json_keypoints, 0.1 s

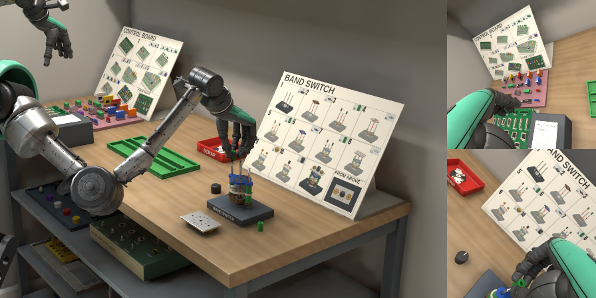R 284 -673 991, 0 0 -100, 92 -40 0, 3, tips 16 39 124, 22 57 125, 4 57 125, -13 51 121, -28 53 109. L 506 -67 1127, 0 0 -100, -100 0 0, 96, tips 15 12 123, 21 -106 124, 4 -106 125, -13 -107 122, -28 -104 102. Base. Camera -1091 -1107 1525, 89 30 -34, 32 -95 1
{"right": {"points": [283.6, -672.2, 1110.8, 273.2, -668.0, 990.8, 294.2, -677.3, 990.8], "thumb": [15.6, 39.3, 124.3], "index": [21.8, 57.1, 125.1], "middle": [4.0, 57.4, 125.4], "ring": [-12.7, 51.0, 121.1], "little": [-27.6, 53.2, 109.2]}, "left": {"points": [506.4, -66.8, 1247.3, 448.3, -66.8, 1127.3, 564.3, -66.7, 1127.3], "thumb": [15.1, 12.0, 123.1], "index": [21.1, -105.7, 124.2], "middle": [4.0, -106.2, 125.3], "ring": [-12.5, -106.9, 121.5], "little": [-28.2, -104.4, 102.2]}, "base": [0.0, 0.0, 0.000]}

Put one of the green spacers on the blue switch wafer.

{"right": {"points": [281.6, -672.1, 1110.4, 272.6, -668.4, 990.4, 290.9, -676.5, 990.4], "thumb": [16.3, 50.4, 120.6], "index": [20.9, 50.1, 122.6], "middle": [4.5, 53.3, 123.6], "ring": [-12.7, 50.9, 121.1], "little": [-27.5, 53.6, 109.2]}, "left": {"points": [506.5, -66.6, 1247.3, 448.4, -66.6, 1127.3, 564.4, -66.6, 1127.2]}, "base": [-0.1, 0.0, 0.000]}
